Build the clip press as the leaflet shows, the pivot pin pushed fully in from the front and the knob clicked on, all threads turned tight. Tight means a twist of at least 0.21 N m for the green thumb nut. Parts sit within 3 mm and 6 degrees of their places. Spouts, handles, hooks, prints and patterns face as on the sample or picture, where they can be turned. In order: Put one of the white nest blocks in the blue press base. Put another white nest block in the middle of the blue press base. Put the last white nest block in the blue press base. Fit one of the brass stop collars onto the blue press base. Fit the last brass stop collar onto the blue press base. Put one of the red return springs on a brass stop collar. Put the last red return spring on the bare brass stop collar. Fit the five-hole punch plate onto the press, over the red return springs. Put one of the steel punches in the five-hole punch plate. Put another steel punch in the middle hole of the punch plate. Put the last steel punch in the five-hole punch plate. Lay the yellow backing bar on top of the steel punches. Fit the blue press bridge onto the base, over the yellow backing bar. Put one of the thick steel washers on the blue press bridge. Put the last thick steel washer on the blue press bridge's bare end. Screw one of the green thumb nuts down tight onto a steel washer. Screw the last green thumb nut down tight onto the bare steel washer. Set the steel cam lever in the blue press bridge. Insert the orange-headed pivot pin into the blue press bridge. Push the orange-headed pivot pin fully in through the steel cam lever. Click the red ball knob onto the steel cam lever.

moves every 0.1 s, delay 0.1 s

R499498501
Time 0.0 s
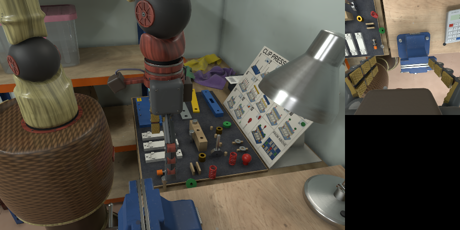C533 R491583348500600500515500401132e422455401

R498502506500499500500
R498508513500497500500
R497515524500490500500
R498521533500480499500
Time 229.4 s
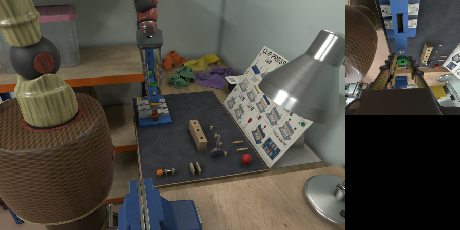C533 R477596461509588453598500519029e419460440

hold
R499499499
hold
R499499498
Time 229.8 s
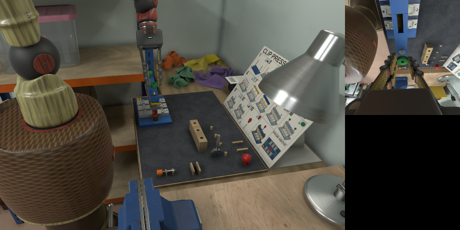C533 R477596461509588453598500519029e419460440

R499499497
hold
hold
hold
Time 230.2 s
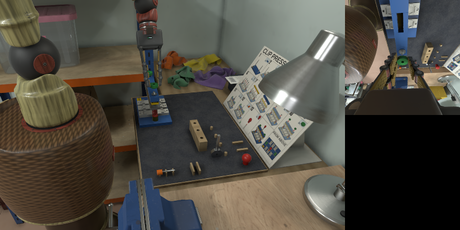C533 R477596460509588453598500519029e419460440

hold
R499500498500499500500
R498502498501499500500
R498504498
R499504499
R499504499
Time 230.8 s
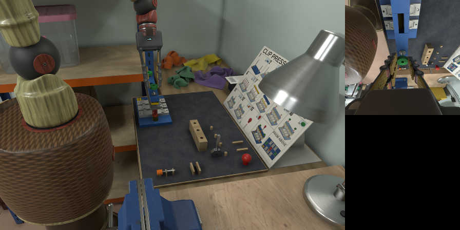C533 R477597460509588454598500520029e419460440

R499503499
R499503499
R499504499
R499504499
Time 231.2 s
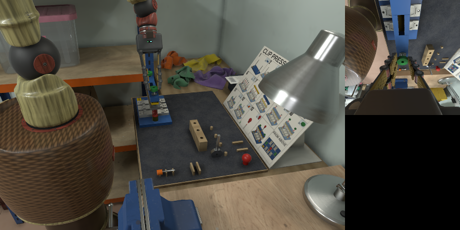C533 R477599460509588454598500520029e420460441

R499504499
R499503499
R499503499
hold
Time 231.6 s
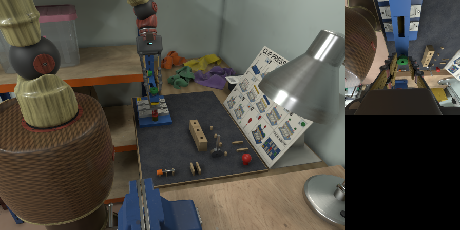C533 R477601460509588454598500520029e421461442

R499499499
hold
hold
hold
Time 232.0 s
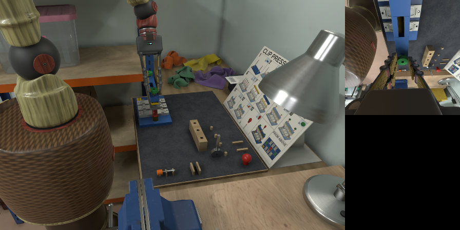C533 R477601460509588454598500520029e421461442

hold
hold
R499499499500500500516
hold
R499498499500500501500
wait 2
R499499498
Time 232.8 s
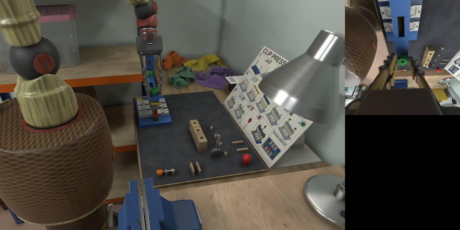C533 R477601460509588454598500520035e421461442

hold
hold
hold
hold
R499498499502493500500
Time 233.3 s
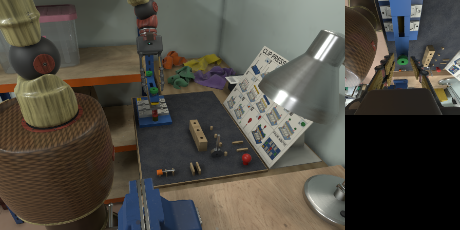C533 R477601460509588454598501520045e422461442

R498498498505485501500
R497497496508476503500
R497498495509469504500
R499498496510466506500
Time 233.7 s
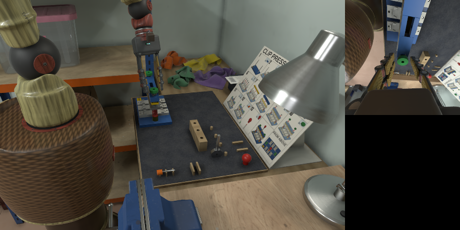C533 R476601459518593467587501549045e414458434

R499499497509465507500
R500498497508465508500
R499499497507465509500
R500498498506466510500
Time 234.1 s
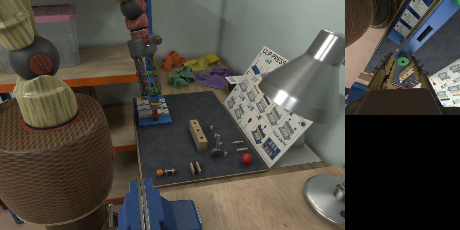C533 R476601458520597485559500581045e409455427

R500499498505466511500
R501499498503465511500
R501499498502465511500
R500499499501471509500
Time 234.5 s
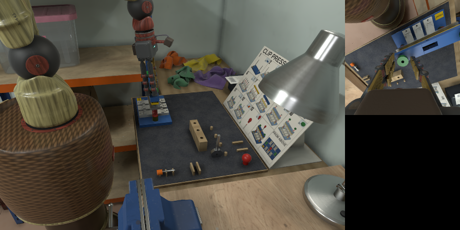C533 R477601458509600498515501599045e410453425

R499499499501478507500
R499498498500487504500
R499498498
hold
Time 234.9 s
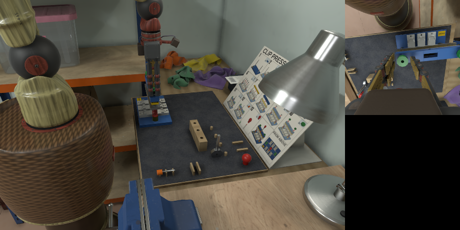C533 R477601458500600500488500599045e414453427

hold
R500499499500500500494
R500500500500500500475
hold
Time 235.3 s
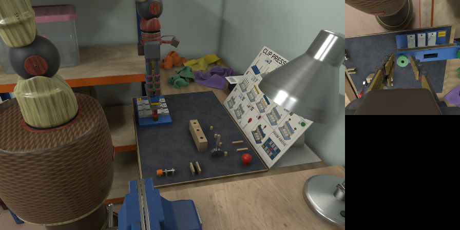C533 R477601458500600500488500599045e415453427

hold
hold
hold
hold
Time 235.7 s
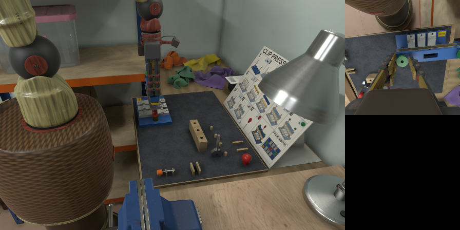C533 R477601458500600500488500599031e415453427

hold
hold
hold
hold
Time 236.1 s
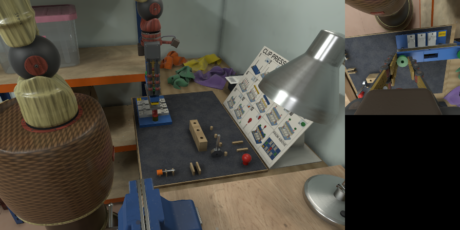C533 R477601458500600500488500599028e415453427

hold
hold
R500499499500514500500
R500499499500529500500
R500499499500544500500
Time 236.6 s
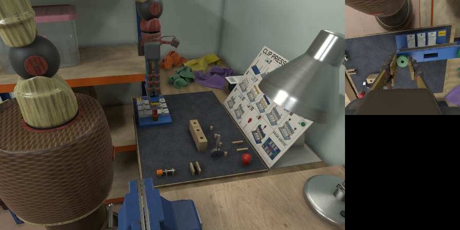C533 R477601458500600500500500600028e415453427

R500499499500552500500
R500499499500557499500
R499499499500559499500
R499499498500559499500
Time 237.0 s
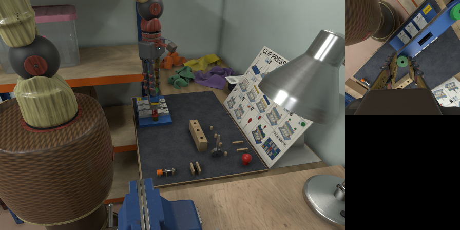C533 R477601458500600500559500581028e415453427

R499499498500558499500
R499499498500558499500
R499499498500559499500
R499499498500559499500
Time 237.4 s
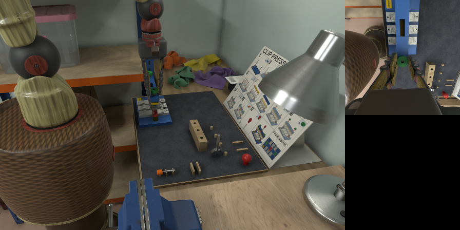C533 R478601458500600500599500512028e415453427

R498499498500556499500
R498499498500543499500
R498499498500529500500
R498499498499521500500e504499503
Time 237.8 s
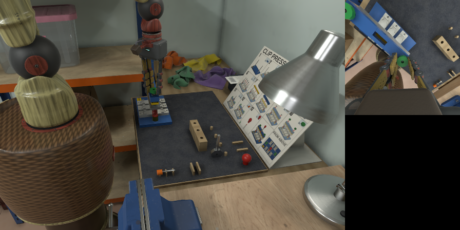C533 R478601458500600500581500441028e415453427

R498499498499519500500
R498499498500519500500
R498499498499521500500
R498499498499534500500
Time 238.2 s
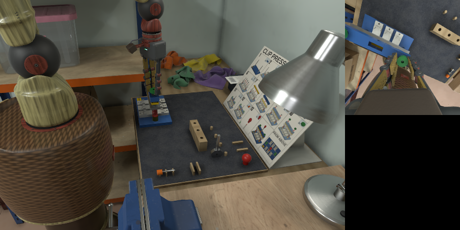C533 R478601458500600501557501418028e415453427

R498499498500548500500
R498499499499556500500
R498499499499558500500
R498499499500559500500
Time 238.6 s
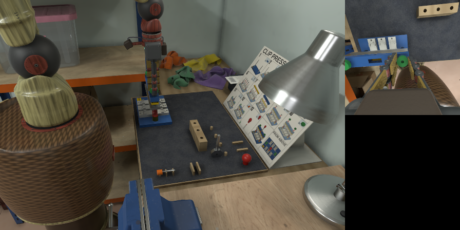C533 R478601458500600500494500400028e415453427

R498499499500556500500
R498499499500543500500
R498499499500529500500
R498499500500521500500
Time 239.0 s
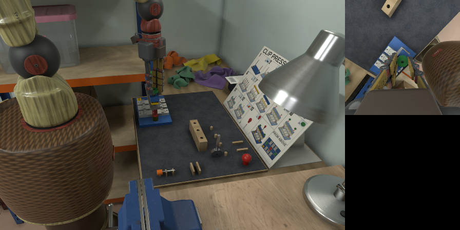C533 R478601458500600500435501424028e415453427

R498499500500519500500
R498499500500519500500
R498499500500520500510
R498499500500525500500
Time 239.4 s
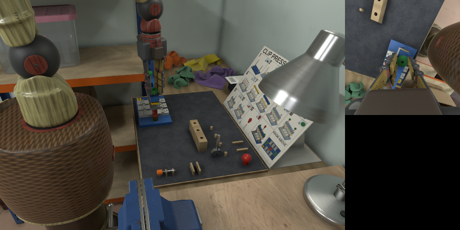C533 R478601458500600500416500445028e415453427

R498499500500527500500
R498499500500507500500
R499499500500481500500
R500499499500458500500
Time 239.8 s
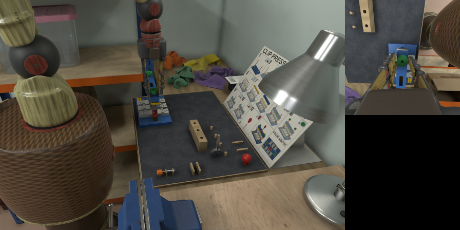C533 R477602458500600500406500466039e415453427

R500498498500447500500
R499498498500443500500
R499498499500442500500
R499499499500442500500
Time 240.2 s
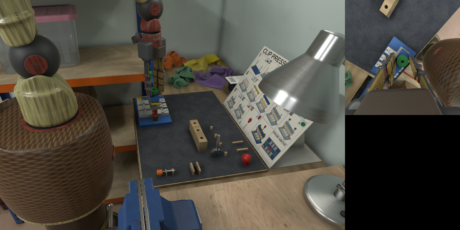C533 R478601458500600500453500412038e415453427

R499499499500442500500
R499499499500442500500
R499498499500441500500
R499498499500441500500
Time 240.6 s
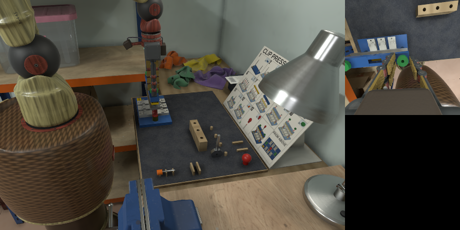C533 R477602458500600500523500403038e415453427

R499498499500442500500
R500499499500442500500
R500499499500442500500
R499499498500442500500
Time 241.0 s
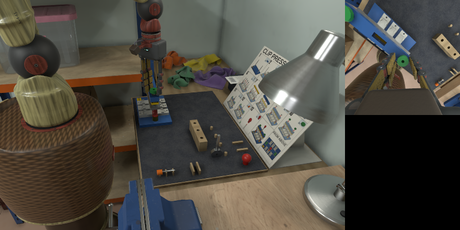C533 R478601458500600500587500451038e415453427

R499498499500442500500
R499498499500442500500
R499498499500442500500
R499499499500442500500
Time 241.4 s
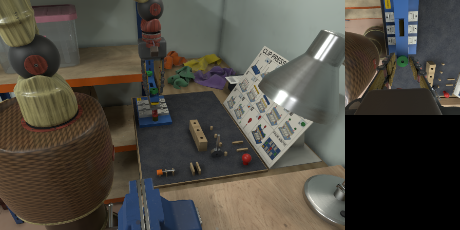C533 R478601458500600500592500540038e415453427

R499499499500442500500
R499499499500441500500
R499498499500443500481
R499498499500451500500
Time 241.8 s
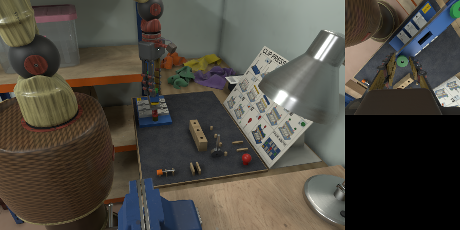C533 R478602458500600500543500590038e415453427

R499498499500462500500
R499499499500478500500
R499499499501491500500
hold
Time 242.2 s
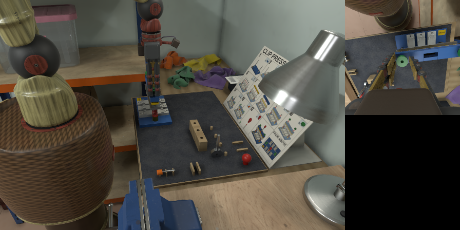C533 R477602458500600499489501599036e415453427

hold
hold
hold
hold
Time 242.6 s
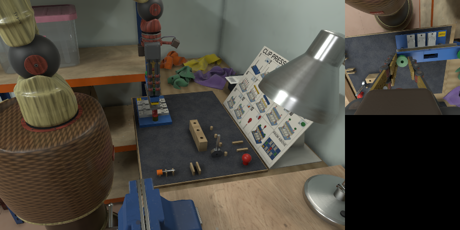C533 R477602458500600500488500599029e415453427

R499498499
hold
hold
R499497499500514500500
R499497499500529500500
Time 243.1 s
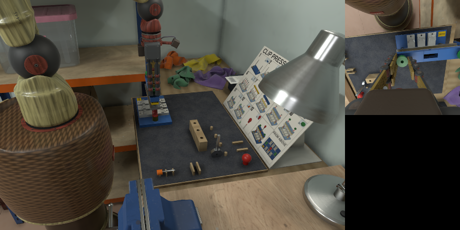C533 R477602458500600500488500599028e415453427

R499497499500544500500
R499497499500552500500
R499497499500557500500
R499498499500558499500
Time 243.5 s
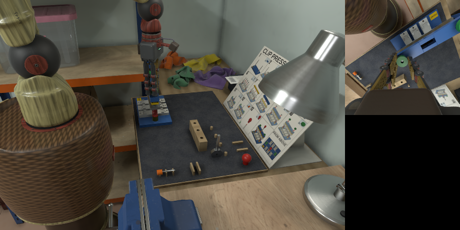C533 R478602458500600500541500591028e415453427

R499498499500558499500
R499498498500558500500
R498498498500559500500
R498498498500559500500
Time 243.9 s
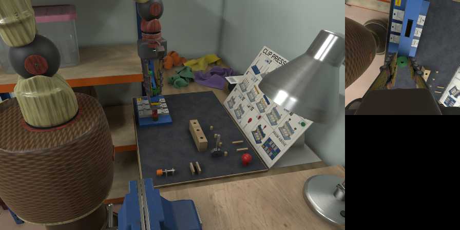C533 R478602458500600500595500532028e415454427

R498498499500558500500
R498498499500558499500
R498498499500558499500
R498498499500559500500
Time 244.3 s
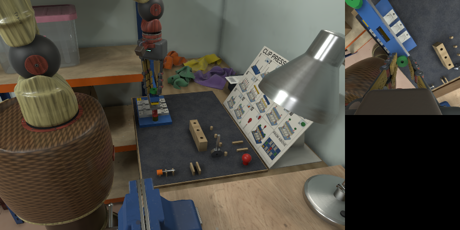C533 R478602458500600500588500452028e415454427

R498498499500559500500
R498498499500558499500
R498498499500558499500
R498498500500558500500
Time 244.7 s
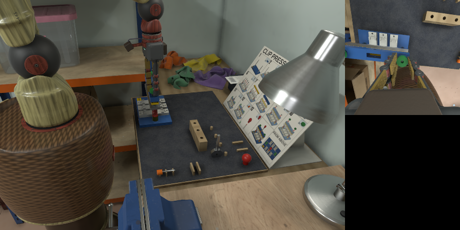C533 R478602458500600500515500401028e415454427

R498498500500558500500
R498498500500558500500
R498498500500559500500
R498498500500557500510
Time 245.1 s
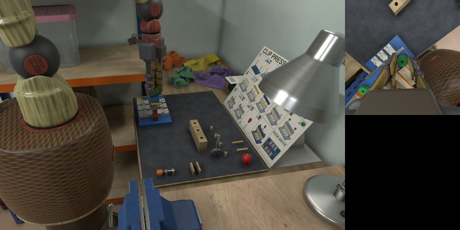C533 R478602458500600500438500422028e415454427

R498498500500549500500
R498498500500536500500
R499498500500509500500
R499498500500481500500
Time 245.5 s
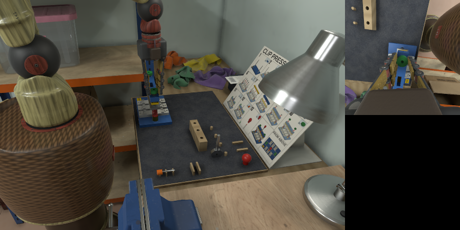C533 R477602458500600500404500472031e415454427

R499498499500459500500
R499498498500447500500
R500498498500442500500
R500499498500442500500
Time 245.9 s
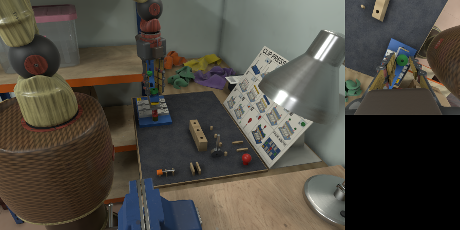C533 R477601458500600500436500423039e415454427

R499499499500442501500
R499499499500442501500
R499498499500442500500
R499499499500442500500
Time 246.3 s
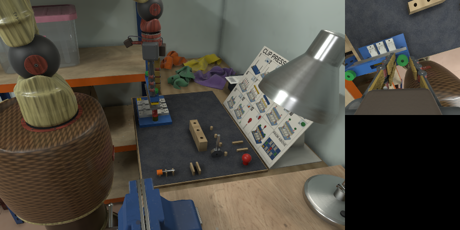C533 R477602458500600500503500400039e415454427

R499499499500441500500
R500499499500441500500
R500498499500442500500
R499498499500442500500
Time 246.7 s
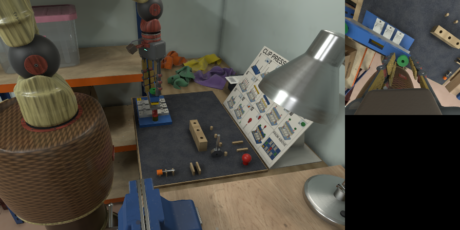C533 R478602458500600500575500434039e415454427

R499498499500442500500
R499499499500442500500
R499499499500442500500
R499499499500442500500
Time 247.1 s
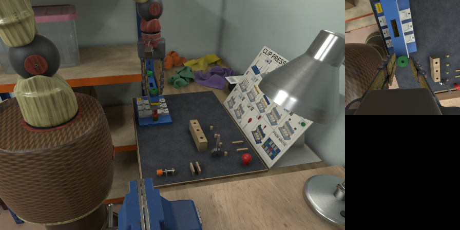C533 R478602458500600500598500520039e415454427

R499498499500442500500
R499498499500442500500
R499498499500442500500
R499499499500443500481
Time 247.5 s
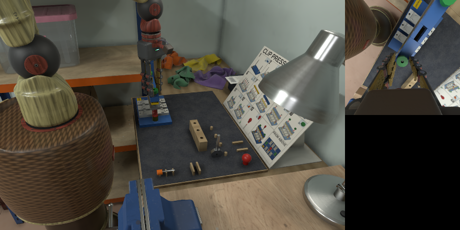C533 R478602458500600500560500580039e415454427

R499499499500451500500
R499498499500461500500
R499498498500478500500
R499498498500491500500
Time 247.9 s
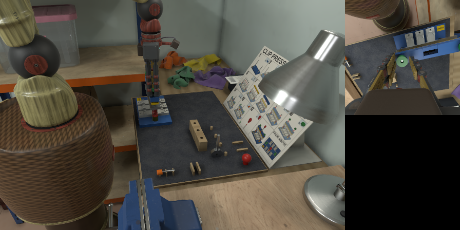C533 R478602458500600500495500600039e415454427

Re507498504
hold
hold
hold
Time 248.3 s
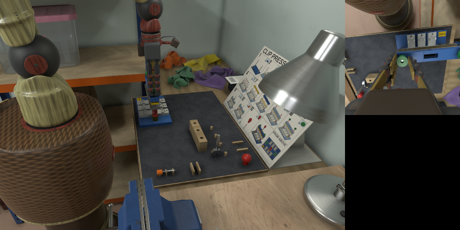C533 R477602458500600500487500599029e415453427

R499499499500514500500
R499499499500529500500
R499499499500544500500
R499499499500553500500
